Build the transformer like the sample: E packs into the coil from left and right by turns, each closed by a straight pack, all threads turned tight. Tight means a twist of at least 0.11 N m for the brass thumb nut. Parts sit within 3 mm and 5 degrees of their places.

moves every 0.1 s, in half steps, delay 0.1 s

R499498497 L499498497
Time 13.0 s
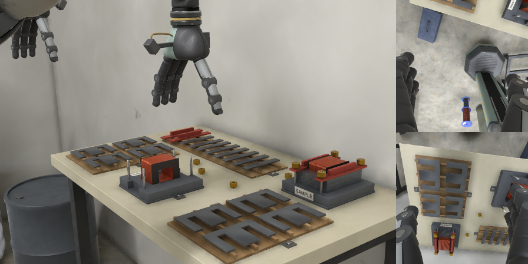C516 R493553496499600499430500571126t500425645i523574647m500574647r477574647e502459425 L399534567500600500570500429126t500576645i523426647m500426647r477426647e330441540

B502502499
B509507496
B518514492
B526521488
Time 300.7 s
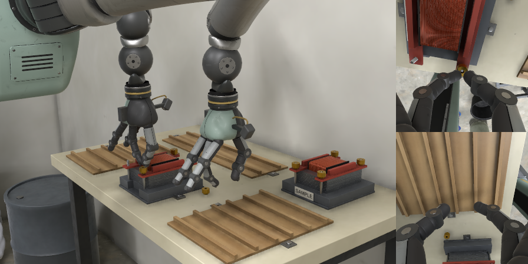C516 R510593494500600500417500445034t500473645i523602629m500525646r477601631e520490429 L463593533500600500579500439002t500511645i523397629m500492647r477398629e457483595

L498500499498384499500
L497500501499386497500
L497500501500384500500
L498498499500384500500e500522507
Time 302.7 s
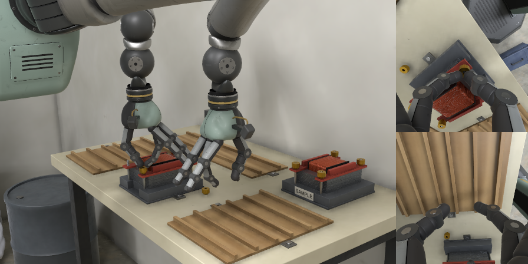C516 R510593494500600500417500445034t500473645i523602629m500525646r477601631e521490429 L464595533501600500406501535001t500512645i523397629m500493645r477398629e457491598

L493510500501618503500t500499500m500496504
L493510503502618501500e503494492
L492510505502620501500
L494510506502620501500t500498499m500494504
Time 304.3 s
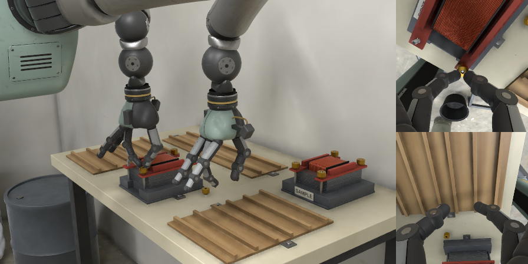C516 R510593494500600500417500445034t500473645i523602629m500525646r477601631e521490429 L463595532499600500577500437003t500511645i523397629m500491647r477398629e457472587

L502512504500618500500m500500502e504512500
L503512499498620499500e502506497
L503512499498618499500m500498502e502502494
L502512497498618499500m500496502e504516505
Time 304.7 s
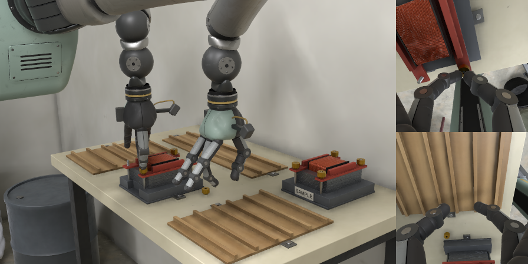C516 R510593494500600500417500445034t500473645i523602629m500525646r477601631e521490429 L463595533499600501502501400000t500511645i523397629m500493646r477398629e457471587

L500512496498620499500t500500501m500495503e505516503
L500510496497620501500m500493503e503500492
L498510496499620502500m500492504e503504495
L498510496500618500500t500499500m500491505e503506495
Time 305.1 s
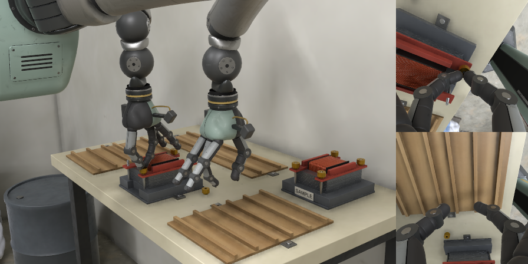C516 R510593494500600500417500445034t500473645i523602629m500525646r477601631e521490429 L464595533500600500425500434000t500512645i523397629m500493646r477398629e457471586

L497510498500610500500m500490505
L496510500499570502500
L496510500499528502500t500499499m500489505
Lm500488505
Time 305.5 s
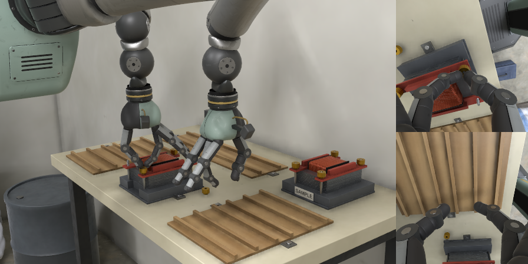C516 R510593494500600500417500445034t500473645i523602629m500525646r477601631e521490429 L464595533500600500400500490000t500511645i523397629m500493646r477398629e457469585

Lt500499498m500487505
hold
L496500500500502500500
L496490500500494500500
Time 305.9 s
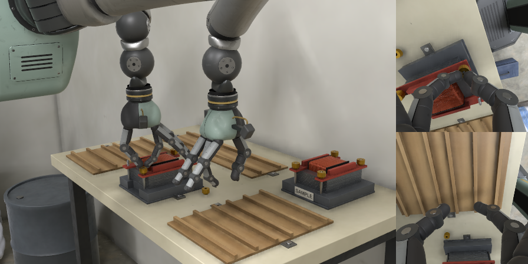C516 R510593494500600500417500445034t500473645i523602629m500525646r477601631e521490429 L464595533500600500400500491001t500511644i523397629m500492647r477398629e457469585

L497490501500454500500t500501501m500501500
L497494501500410500500m500508497
L494498501498388499500
L496498502498384499500t500500501
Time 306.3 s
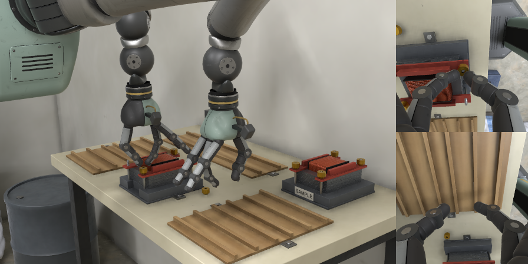C516 R510593494500600500417500445034t500473645i523602629m500525646r477601631e520490429 L464594533500600500420500440003t500512644i523397629m500491647r477398629e457472589

L497500501500384500500
L498500499500384500500e503524514
L496500500501384498500
L496500500501384498500
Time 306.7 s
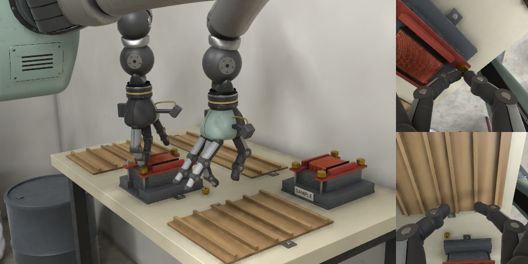C516 R510593494500600500417500445034t500473645i523602629m500525646r477601631e520490429 L464594533500600500494500400002t500511645i523397629m500492647r477398629e457478592

L496500500500384500500
L497498501498384499500
L497500501498384499500
L496500500500384500500e501522510
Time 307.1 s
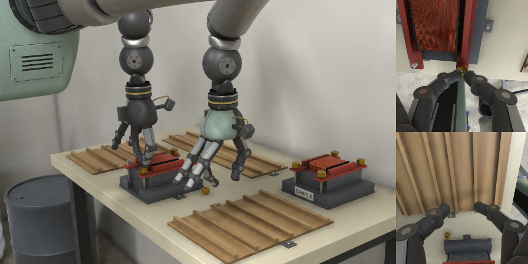C516 R510593494500600500417500445034t500473645i523602629m500525646r477601631e521490429 L464594533500600499572500431002t500511645i523397629m500492647r477398629e457485597

L496500500500384500500
L497498498501386498500
L497498501501384498500
L497500501500384500500e500522504
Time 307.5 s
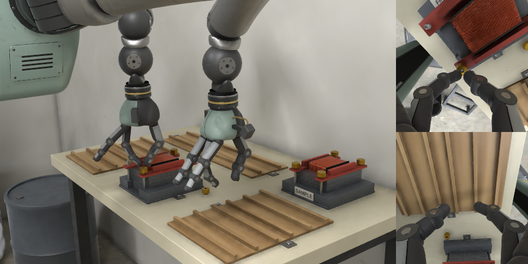C516 R510593494500600500417500445034t500473645i523602629m500525646r477601631e521490429 L463594533500600500599500511002t500511645i523397629m500492647r477398629e457490598

L497500501500384500500e500496500
L497500501500384500500e500494496
L498498499500384500500
L498498499498386499500e499496502
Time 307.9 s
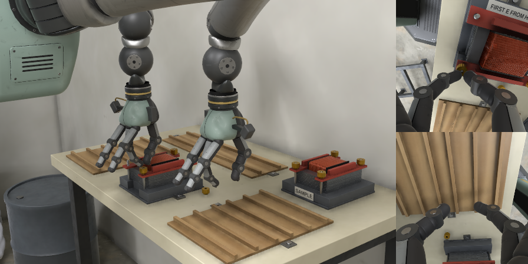C516 R510593494500600500417500445034t500473645i523602629m500525646r477601631e520490429 L463594532500600500556500583002t500511645i523397629m500492647r477398629e457491598

L499500502499384497500
L499498502501384498500e501508503
L497498501500384500500e501496498
L497500501500384500500e501490498
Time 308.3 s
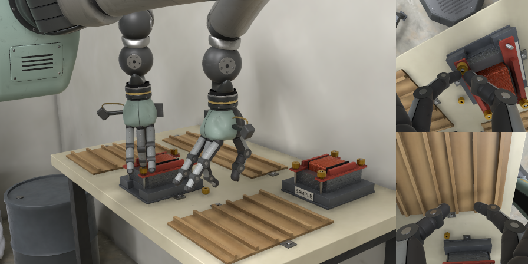C516 R510593494500600500417500445034t500473645i523602629m500525646r477601631e521490429 L464594533500600500474500596002t500511645i523397629m500492647r477398629e457490598

L497500501498384499500
L497500501498384499500
L497498501500382500500e500500500
L498500503500390500500e500486496
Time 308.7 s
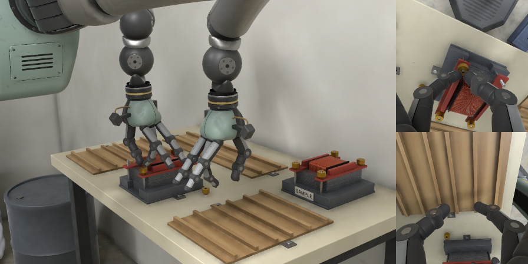C516 R510593494500600500417500445034t500473645i523602629m500525646r477601631e521490429 L464594533500600500409500542002t500511645i523397629m500492647r477398629e457492599

L497508501501432498500
L496518500500484500500
L496514500500544500500
L493510500500592500500m500498501e502486489
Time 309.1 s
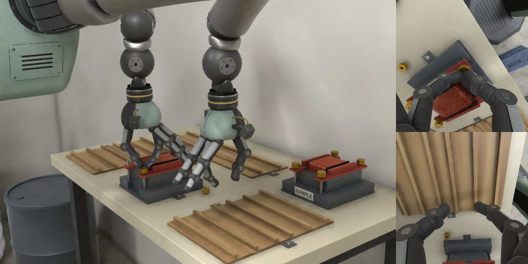C516 R510593494500600500417500445034t500473645i523602629m500525646r477601631e521490429 L464595533500600500403500526000t500511645i523397629m500493645r477398629e458491598

L493510500500616500500m500497503e502482489
L494508501501618503500m500495504e502494494
L493508503501618503500e502494494
L493510503502620501500m500494504e503486488
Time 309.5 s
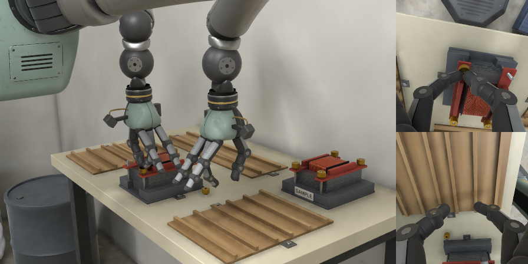C516 R510593494500600500417500445034t500473645i523602629m500525646r477601631e521490429 L464595532500600499456501590000t500511645i523397629m500494646r477398629e458487596

L494510506502618501500m500493504e502480485
L494510506502618501500m500492505e502478482
L496510507502618501500m500491505e502478482
L497510505502618501500m500490505e503480481
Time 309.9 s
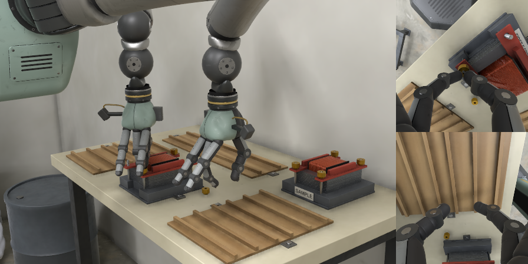C516 R510593494500600500417500445034t500473645i523602629m500525646r477601631e521490429 L463595532500600499540500592001t500511645i523397629m500493646r477398629e458481593

L498512506503618499500m500489504e503480481
L498512506503620499500m500489504e502478478
L497512505502618501500e502480475
L497512505500618500500e500480477
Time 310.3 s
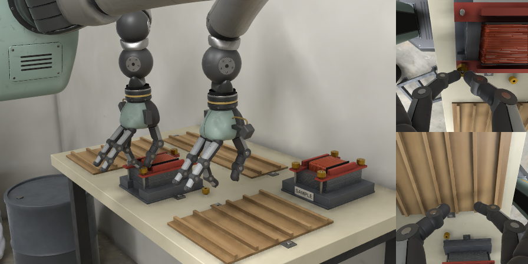C516 R510593494500600500417500445034t500473645i523602629m500525646r477601631e521490429 L463595532500600500596500529003t500511645i523397629m500491647r477398629e457475589

L497512505500620500500m500492504e500484481
L497512505501620498500m500494504e503504495
L500512504501618498500m500496504e503506495
L500512504500618500500m500498503e504508498
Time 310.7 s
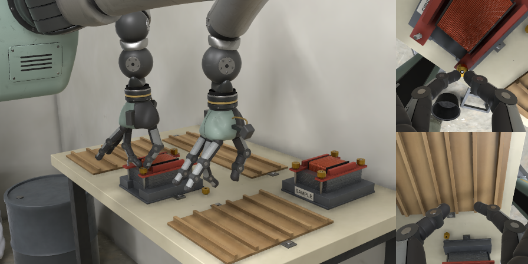C516 R510593494500600500417500445034t500473645i523602629m500525646r477601631e521490429 L463595532500600500584500446003t500511645i523397629m500491646r477398629e457472587

L502512504500620500500m500499503e504510498
L503512502501620498500e504508498
L503512502499616497500e503514502
L503512499498616499500e503506499
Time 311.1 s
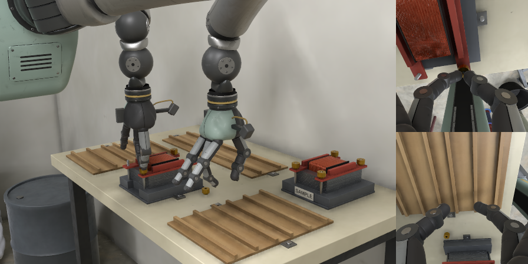C516 R510593494500600500417500445034t500473645i523602629m500525646r477601631e521490429 L463595533500600501512501401000t500511645i523397629m500493646r477398629e457472587

L502512497498618499500m500495504e503502492
L500510496500618500500m500493504e505516503
L500510496499620502500m500491504e504512505
L498512496499618502500m500489504
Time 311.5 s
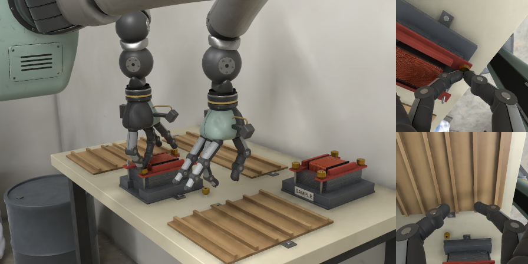C516 R510593494500600500417500445034t500473645i523602629m500525646r477601631e520490429 L464595533500600501432501427000t500511645i523397629m500494646r477398629e457472587

L498512496497618501500m500488504
L496510495497612501500m500486505
L496510495500570500500m500484505
L498510496500528500500
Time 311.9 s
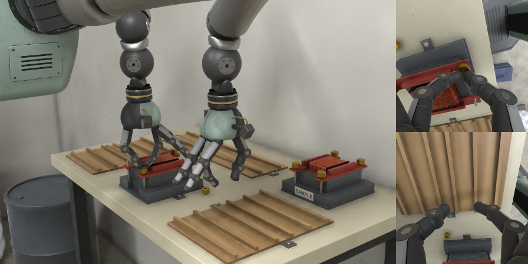C516 R510593494500600500417500445034t500473645i523602629m500525646r477601631e521490429 L464595533501600501401501489001t500511645i523397629m500492646r477398629e457468583

L498510496t500500499m500486505
Lm500488505
L498508496m500492504
L498498496t500500501m500497501
L496490495497494501500m500499500
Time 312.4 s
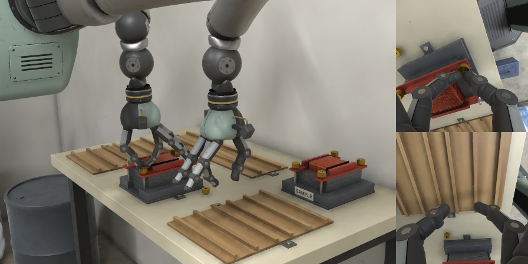C516 R510593494500600500417500445034t500473645i523602629m500525646r477601631e520490429 L464595533500600500400500491002t500511644i523397629m500491646r477398629e456467583

L497490498500458500500t500501500
L496494502500418500500t500505500m500496500
L496498502498398499500t500508500m500492501
L496498502498394499500t500511500m500488501
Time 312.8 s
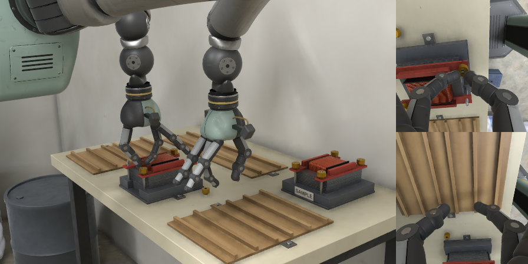C516 R510593494500600500417500445034t500473645i523602629m500525646r477601631e521490429 L464594533500600500417500444009t500515645i523397629m500487646r477398629e456470587

L497500501500392500500t500509500e503520514
L497500501500394500500
L497498498501394498500
L496498500501394498500
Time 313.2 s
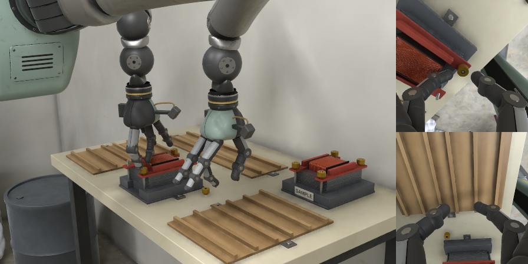C516 R510593494500600500417500445034t500473645i523602629m500525646r477601631e520490429 L464594533500600500482500402026t500523645i523397629m500479647r477398629e457475591

L496500502500396500500
L497500501500394500500
L497500501500394500500
L496500500499394497500
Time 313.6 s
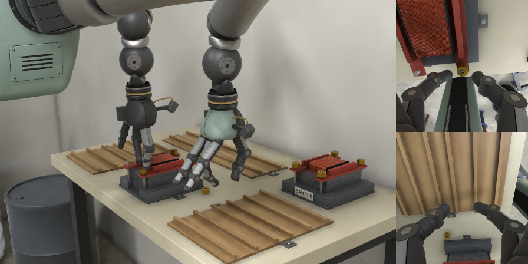C516 R510593494500600500417500445034t500473645i523602629m500525646r477601631e521490429 L463594533500600500557500418027t500524645i523397629m500478647r477398629e457481594

L496500500499394497500e500522512
L497500501500400500500
L497508501500438500500
L497518501500476500500
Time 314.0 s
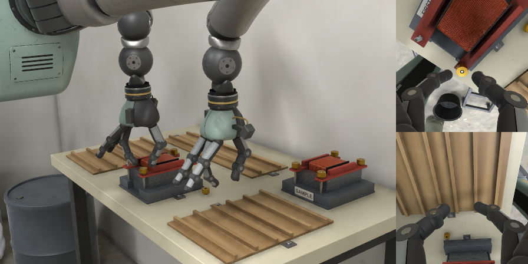C516 R510593494500600500417500445034t500473645i523602629m500525646r477601631e520490429 L463595533500600500596500470027t500524645i523397629m500478647r477398629e457486596

L497522501
L499518502
L499510502
hold
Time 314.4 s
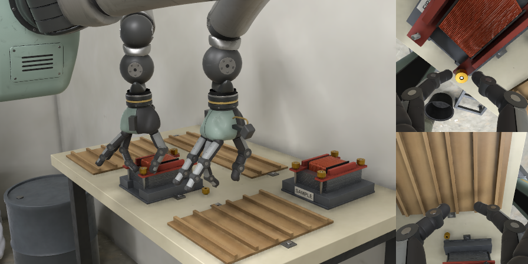C516 R510593494500600500417500445034t500473645i523602629m500525646r477601631e520490429 L464599533500600500596500472027t500524645i523397629m500478647r477398629e458489596

L496500500
hold
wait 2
Lt500496500m500504500
L496498500t500493500m500507500
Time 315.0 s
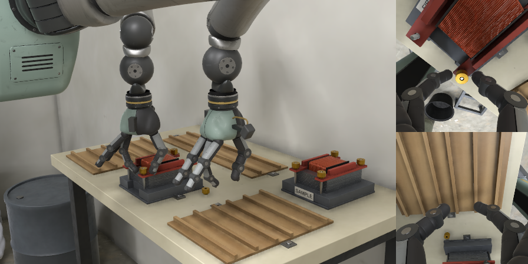C516 R510593494500600500417500445034t500473645i523602629m500525646r477601631e520490429 L463599533500600500596500472026t500523645i523397629m500479647r477398629e458489596

Lt500490500m500510500
Lt500495500m500505500
Lt500499500m500501500
Lt500492496i500503502m500514494r500502502
Lt500483492i500506505m500526486r500505504
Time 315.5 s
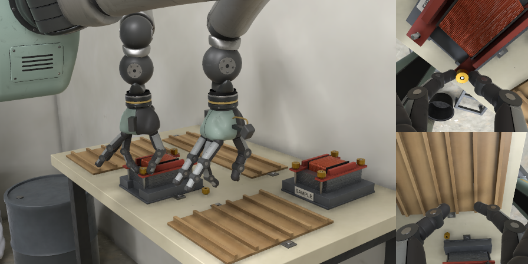C516 R510593494500600500417500445034t500473645i523602629m500525646r477601631e520490429 L463599533500600500596500472015t500518645i523398630m500485647r477398629e458489596

Lt500477488i500506505m500534480r500506505
Lt500478489i500506505m500532481r500506505
Li500506505m500532482r500506505
Li500507505r500507505
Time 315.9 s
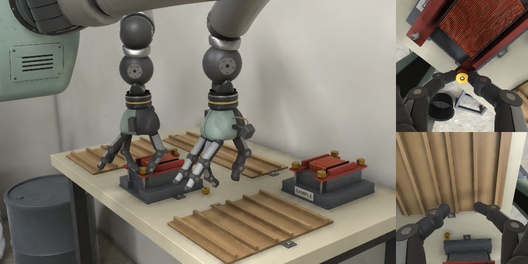C516 R510593494500600500417500445034t500473645i523602629m500525646r477601631e520490429 L463599533500600500596500472012t500516644i523405635m500486646r477405635e458489596

Li500507504r500507504
Li500493494r500493494
Li500489491r500488491
Li500489492r500490492
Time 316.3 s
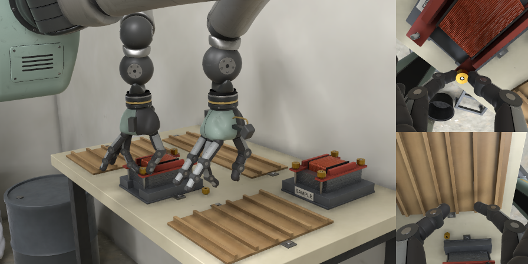C516 R510593494500600500417500445034t500473645i523602629m500525646r477601631e520490429 L463599533500600500596500472012t500516644i523404634m500486646r477403633e458489596

Li500494495r500495495
Lr500498498
hold
Li500499499
hold
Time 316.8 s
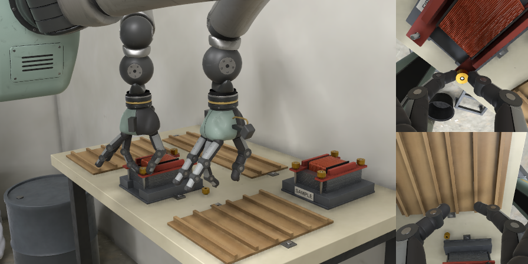C516 R510593494500600500417500445034t500473645i523602629m500525646r477601631e520490429 L463599533500600500596500472012t500516644i523398629m500486646r477397629e458489596

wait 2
L497498501500518500500
L497498501500538500500
L497498501500544500500
L497498501500544500500
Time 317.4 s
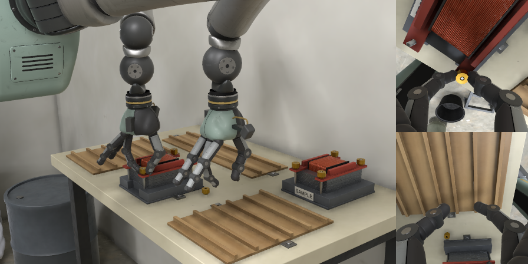C516 R510593494500600500417500445034t500473645i523602629m500525646r477601631e520490429 L463599533500600500588500452012t500516644i523398629m500486646r477398629e458488595

L497498501500544500500
L497498501500544500500
L497498501501544498500e501482491
L497498501499542497500
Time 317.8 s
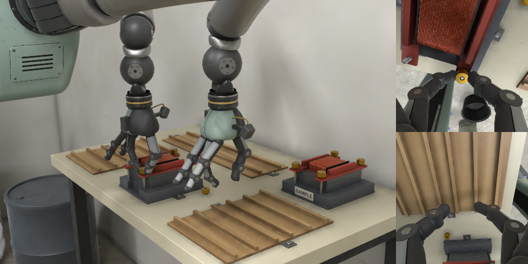C516 R510593494500600500417500445034t500473645i523602629m500525646r477601631e520490429 L463599533500600500568500426012t500516644i523398629m500486646r477398629e458485593

L497498501498528499500
hold
hold
hold
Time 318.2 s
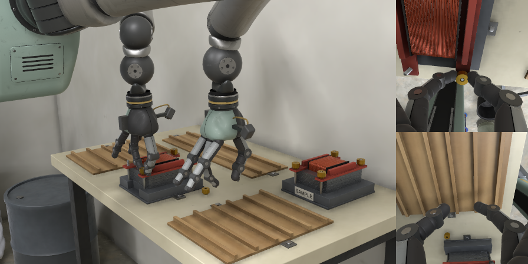C516 R510593494500600500417500445034t500473645i523602629m500525646r477601631e520490429 L464599533500600500558500419011t500516644i523398629m500487646r477398629e458484593

L495498497500500500500t500484493m500525488
R496498500500502500500 Lt500494498m500509497
Lt500501500m500500501
R496498502500500500500 L494494498500498500500m500500499
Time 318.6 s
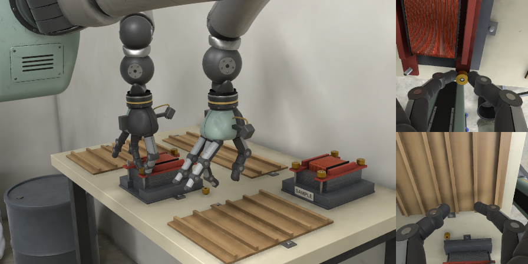C516 R510593494500600500416500445034t500473645i523602629m500525646r477601631e520490429 L464599533500600500558500418014t500517645i523398629m500485647r477398629e458484593

R495498511500496500500 L493478500500496500500m500500499
R492498524500494500500 L491462511500492500500t500500499m500500499
R489498540500490500500 L479466548500472500500t500502499m500498499
R486498555500488500500 L467482583498450499500t500507500m500493500
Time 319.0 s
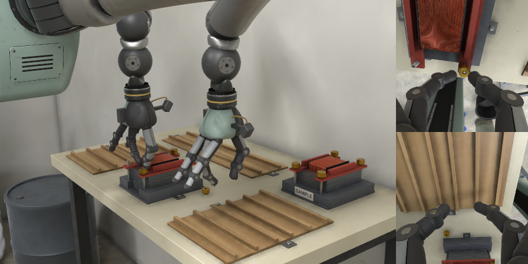C516 R509593498499600500419500442034t500473645i523602629m500525646r477601631e523489435 L462593537500600501565500424016t500518644i523398629m500484646r477398629e455480598

R482498569498484499500 L457492605498438499500t500508501m500491501
R480498577499482497500e522488592 L454498611500436500500e434494601
R480498577501480498500e516490591 L455500609500436500500e425494597
R479498574500480500500e511494587 L455498606500434500500t500502500m500498500e414498592
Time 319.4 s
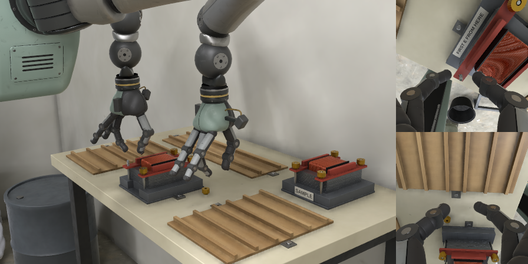C516 R506593515500600500427500431034t500473645i523602629m500525646r477601631e527487454 L453592560501600500593499463031t500525645i523398629m500476647r477398629e441479621

R481502575500482500500e508500585 L454498603500436500500
R481508575500482500500e503504585 L453498608500436500500t500501500
R482522569500484500500e500514578 L456498607500436500500e376514580
R484536559500486500500e499524570 L456500607502436501500e369530573
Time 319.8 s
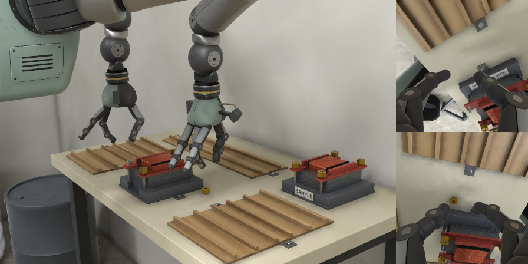C516 R502595531500600499437499422034t500473645i523602629m500525646r477601631e528488472 L444592583501600499599499511033t500526645i523398629m500475647r477398629e416480640

R489548540e500532549 L457500603502438501500
R494552520503496499500e500536531 L460500593500442500500e370528541
R498542506 L471498569500456500500e396532527
R499526502 L478498546502470501500e435524513
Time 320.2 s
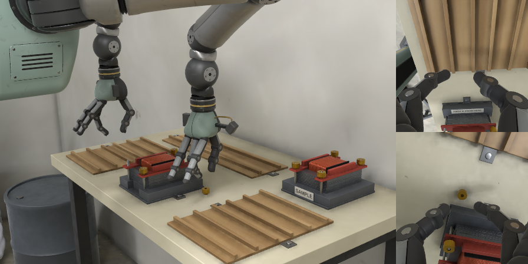C516 R500606537500600500440500420034t500473645i523602629m500525646r477601631e528495480 L435593603501600499587500550033t500526645i523398629m500475647r477398629e389487650

R501512498 L491498522502486501500
R499504497500500500500
R499500497
hold
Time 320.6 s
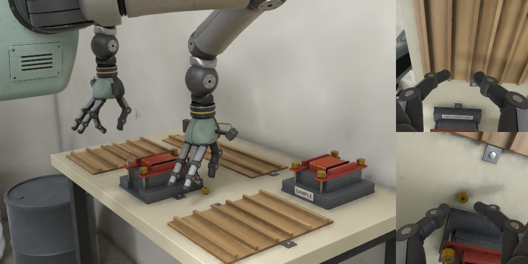C516 R501607537500600500440500420034t500473645i523602629m500525646r477601631e528496481 L434592607500600500583500555033t500526645i523398629m500475647r477398629e385488650

hold
hold
R499498497 L499498497
R500498496 L500498496
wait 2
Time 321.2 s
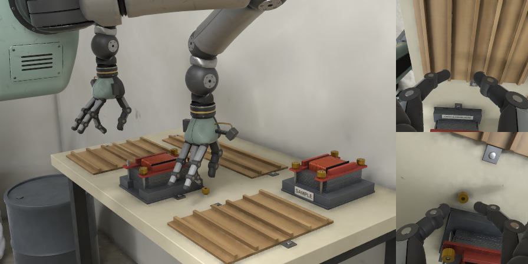C516 R501607537500600500440500420034t500473645i523602629m500525646r477601631e528496481 L434592606500600500583500555033t500526645i523398629m500475647r477398629e385488650

hold
R497518498
R495534497
R498538496
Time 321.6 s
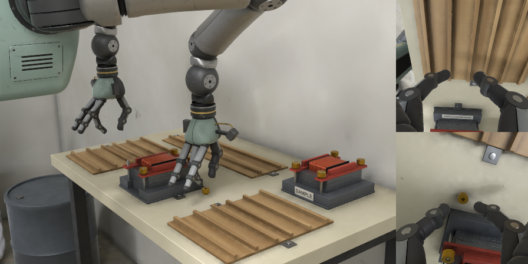C516 R500610537500600500440500420034t500473645i523602629m500525646r477601631e528499481 L434592606500600500583500555033t500526645i523398629m500475647r477398629e385488650

R499528497
R499514497
R499504497
hold
